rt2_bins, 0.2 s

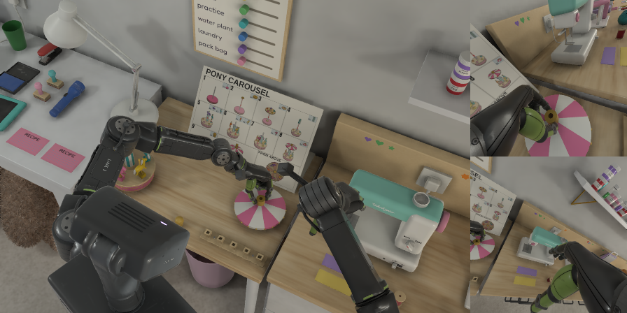R 485 -130 360, 0 0 -100, 100 0 0, 96, tips 15 -12 123, 21 106 124, 4 106 125, -13 107 122, -28 104 102. L 580 148 25, -14 -33 -93, -92 39 0, 12, tips 15 -26 124, 15 -63 126, 7 -44 65, -10 -40 58, -21 -40 53. Base. Camera -112 -392 1329, 45 43 -78, 72 -70 3

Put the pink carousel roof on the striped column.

0 128 128 128 128 128 128 0 128 128 128 128 128 128 128 128 128 128 128 128 128 128 128 118 152 147 128 128 128 255 128 128 128 128 128 128 128 128 127 128 127 127 128 128 128 128 128 128
